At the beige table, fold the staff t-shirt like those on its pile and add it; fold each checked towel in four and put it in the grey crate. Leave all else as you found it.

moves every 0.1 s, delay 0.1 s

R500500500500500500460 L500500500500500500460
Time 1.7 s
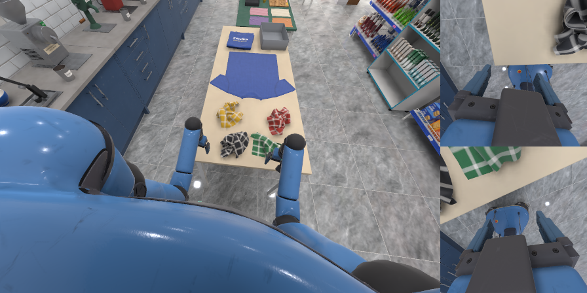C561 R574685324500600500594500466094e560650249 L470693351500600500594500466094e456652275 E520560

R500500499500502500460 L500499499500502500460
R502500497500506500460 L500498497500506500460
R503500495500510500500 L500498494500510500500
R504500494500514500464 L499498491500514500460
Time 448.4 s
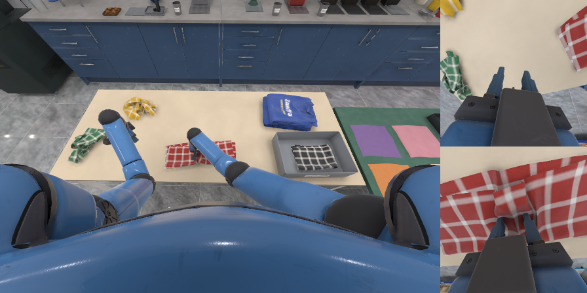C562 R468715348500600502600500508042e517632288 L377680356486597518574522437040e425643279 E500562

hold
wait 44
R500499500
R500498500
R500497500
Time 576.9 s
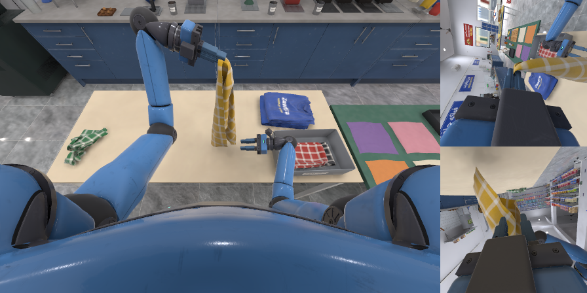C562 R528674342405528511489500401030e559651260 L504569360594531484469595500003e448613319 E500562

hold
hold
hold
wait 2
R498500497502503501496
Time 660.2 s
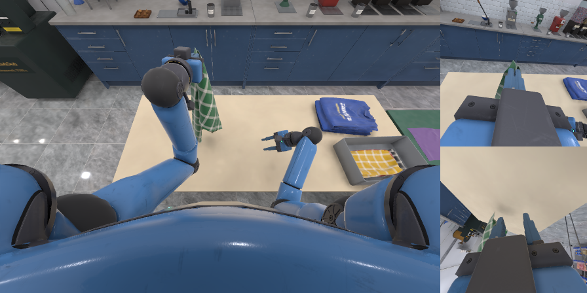C562 R559673342443578526520544412041e561652258 L481571363516531594599500483002e468632299 E500562

B494446500
B493445500
B493445500
B494444500
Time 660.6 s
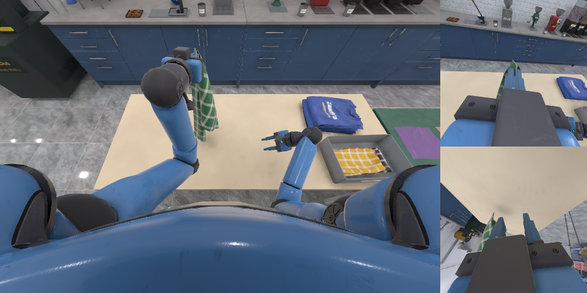C562 R559673342443578526520544412041e561652258 L481571363516531594599500483002e468632299 E500562

B494445500
B493446500
B493447500
B494448500
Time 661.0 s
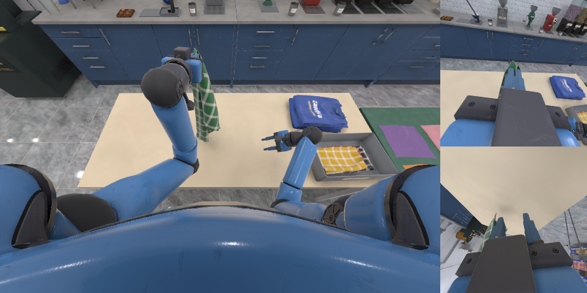C562 R559673342443578526520544412041e560652258 L481571363516531594599500483002e467632298 E500562

B495450500
B495453500
B495456500
B495459500
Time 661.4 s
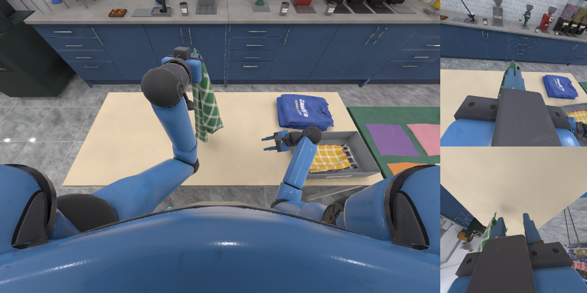C562 R558673342443578526520544413041e560652258 L481571364516531594599500483002e467632299 E500562

B495462501
B496466500
B496470500
B497474500
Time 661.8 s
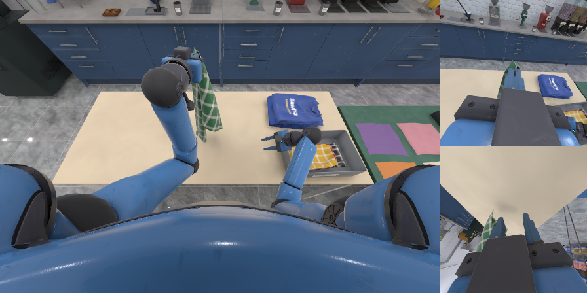C562 R558673342443578526520544413041e560652258 L481571364516531594599500483002e467632299 E500562

B498479500
B498483500
B498487500
B499492500
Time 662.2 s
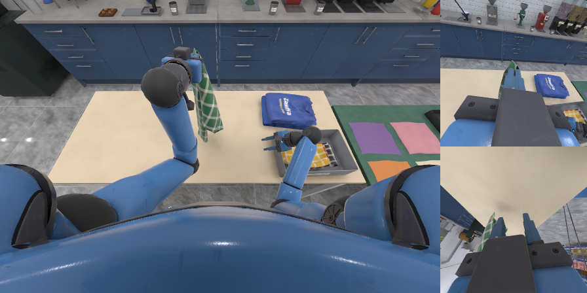C562 R558673342443578526520544412041e560652258 L481571363516531594599500483002e467632299 E500562

hold
hold
hold
hold
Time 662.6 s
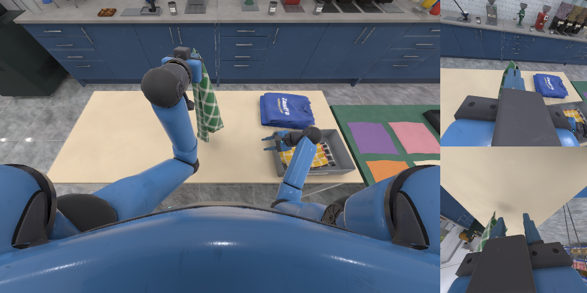C562 R558673342443578526520544413041e560652258 L481571364516531594599500483002e467632299 E500562

hold
hold
hold
hold
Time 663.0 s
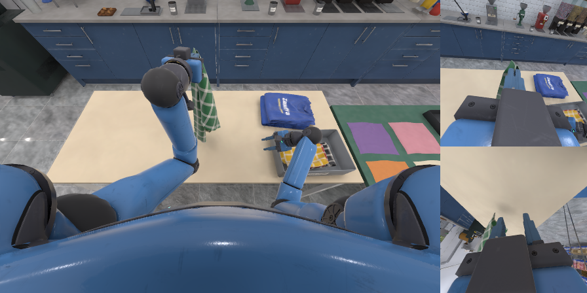C562 R559673342443578526520544412041e560652258 L481571363516531594599500483002e468632299 E500562

hold
hold
hold
hold
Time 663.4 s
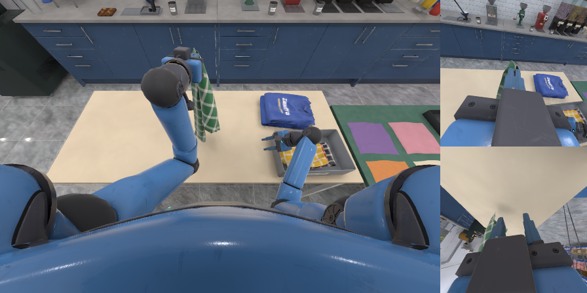C562 R559673342443578526520544412041e561652258 L481571363516531594599500483002e468632299 E500562

hold
hold
hold
hold
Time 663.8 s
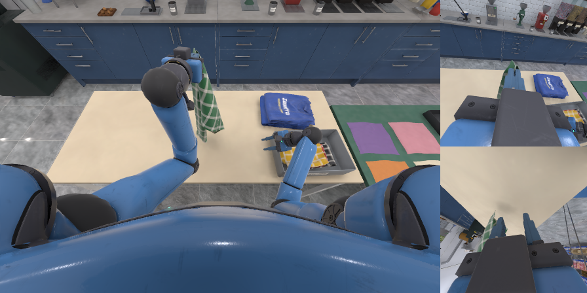C562 R559673342443578526520544413041e560652258 L481571363516531594599500483002e468632299 E500562

hold
hold
hold
hold
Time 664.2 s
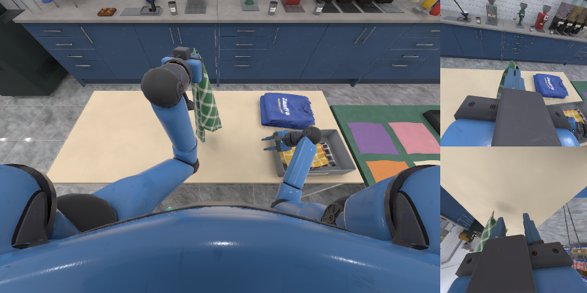C562 R559673342443578526520544412041e561652258 L481571363516531594599500483002e468632299 E500562

hold
hold
hold
hold
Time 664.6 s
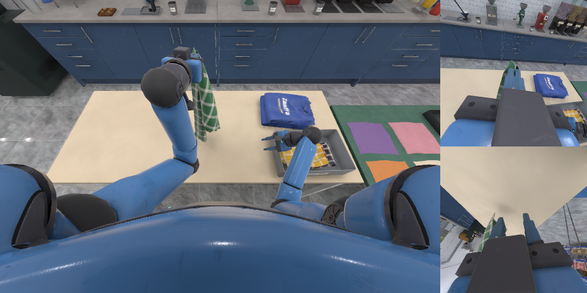C562 R559673342443578526520544412041e560652258 L481571363516531594599500483002e468632299 E500562

hold
hold
hold
hold
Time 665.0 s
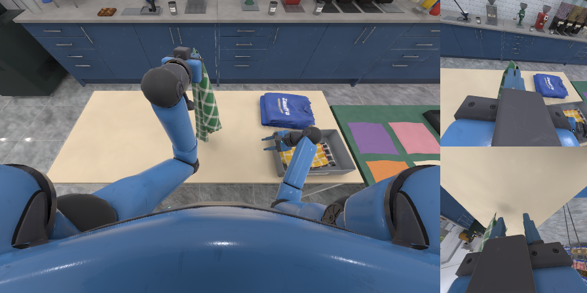C562 R559673342443578526520544412041e560652258 L481571363516531594599500483002e468632299 E500562

hold
hold
hold
hold
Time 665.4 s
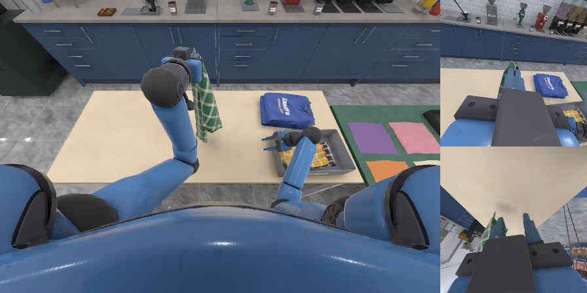C562 R559673342443578526520544412041e561652258 L481571363516531594599500483002e468632299 E500562

hold
hold
hold
hold
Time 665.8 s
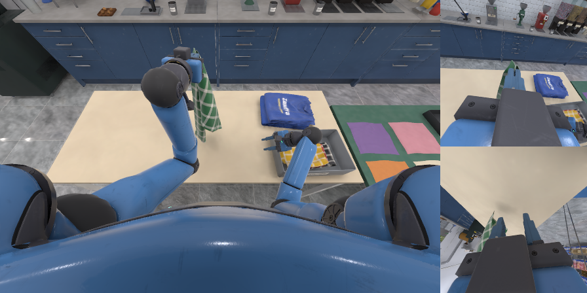C562 R559673342443578526520544412041e560652258 L481571363516531594599500483002e468632299 E500562

hold
hold
hold
hold
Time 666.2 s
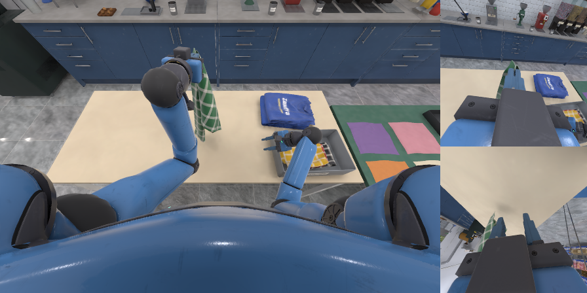C562 R559673342443578526520544412041e560652258 L481571363516531594599500483002e468632299 E500562

hold
hold
hold
hold
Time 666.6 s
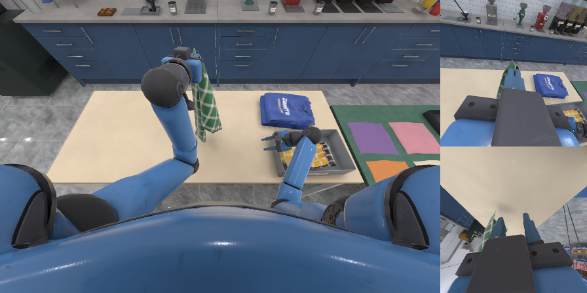C562 R559673342443578526520544412041e560652258 L481571363516531594599500483002e468632299 E500562

hold
hold
hold
hold
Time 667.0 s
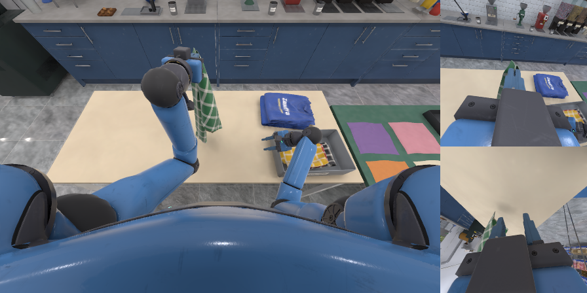C562 R559673342443578526520544412041e560652258 L481571363516531594599500483002e468632299 E500562

hold
hold
hold
hold
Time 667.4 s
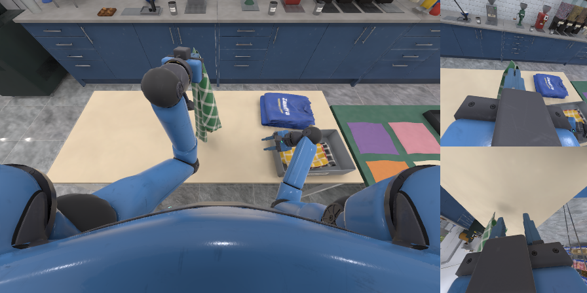C562 R559673342443578526520544412041e560652258 L481571363516531594599500483002e468632299 E500562

hold
hold
hold
hold
hold
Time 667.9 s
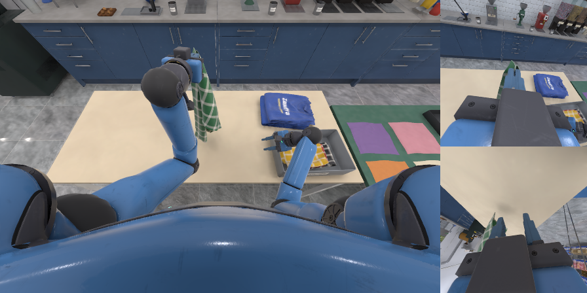C562 R559673342443578526520544412041e560652258 L481571363516531594599500483002e468632299 E500562

hold
hold
hold
hold
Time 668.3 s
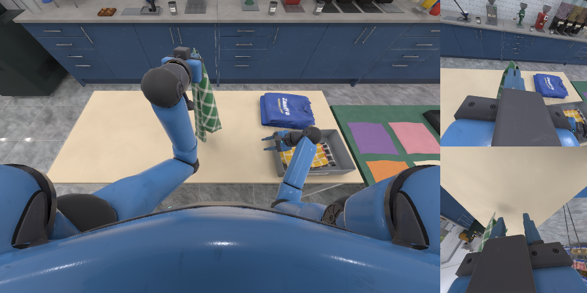C562 R559673342443578526520544412041e560652258 L481571363516531594599500483002e468632299 E500562

hold
hold
hold
hold
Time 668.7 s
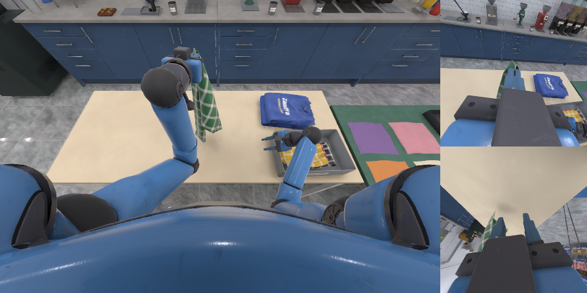C562 R559673342443578526520544412041e560652258 L481571363516531594599500483002e468632299 E500562

hold
hold
R497500499499501501500 L498499500500498498500
R494500499499502503500 L496499500501495496500
